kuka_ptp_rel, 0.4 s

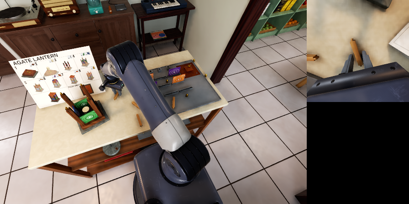R joints -18 68 59 0 53 -123, 612 178 16, 0 0 -100, 63 77 0, 28. Torso joints 535. Base. Camera 8 131 757, 52 -18 -84, -33 -94 0

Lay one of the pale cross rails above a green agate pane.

PTP_REL {A1 -0.01, A2 0.08, A3 -0.21, A4 -0.04, A5 0.24, A6 0.02}
GRIP(0.3)
